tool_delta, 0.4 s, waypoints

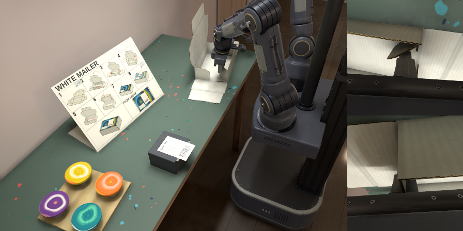R 182 854 1385, -43 89 14, -30 0 -95, 3. L 153 815 1165, -2 98 19, -31 18 -93, 0. Base. Camera 872, -6 68 73, 100 9 0

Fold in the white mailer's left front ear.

R505499508500499500497 L526481501500501500501 B500500500
